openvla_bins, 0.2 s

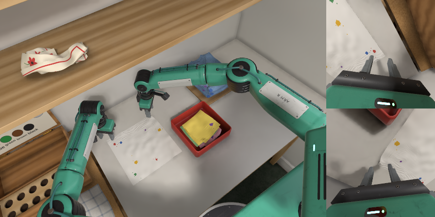R -64 11 1078, 6 59 81, -18 80 -57, 43. L -253 126 1010, 6 58 81, -98 -11 15, 43. Base. Camera 938, -7 -58 -81

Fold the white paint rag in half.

128 130 130 128 128 128 100 128 129 131 128 128 128 99 128 128 128
